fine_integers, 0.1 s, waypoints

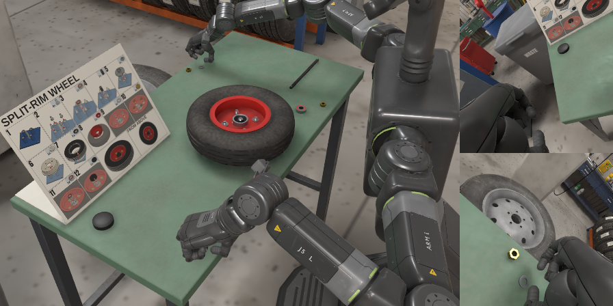R 658 -492 25, -2 -9 -100, 97 -26 0, 14, tips 17 27 107, 17 68 108, 6 43 75, -10 40 66, -22 39 60. L 372 420 170, 0 0 -100, -100 0 0, 9, tips 18 -30 106, 18 -65 108, 6 -43 74, -10 -40 66, -22 -39 59. Base. Camera 184 972 940, 18 -73 -66, -97 -24 0
65801,-49158,2489,24492,18725,-1063,1393,1691,2653,10695,1723,6768,10781,632,4323,7463,-999,3997,6620,-2153,3896,6009,37250,42017,16952,22215,-22201,-53,942,1759,-2954,10622,1788,-6464,10773,639,-4327,7401,-988,-4046,6607,-2153,-3871,5934,0,0,0

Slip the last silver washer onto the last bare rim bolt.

65752,-48964,-111,24443,18764,-1053,1400,1694,2630,10704,1662,6738,10797,631,4325,7475,-1000,3998,6622,-2099,3826,5887,37265,42118,16970,22116,-22279,-1,960,1754,-2990,10630,1788,-6375,10771,638,-4332,7416,-993,-4027,6560,-2150,-3898,5866,-15,15,5
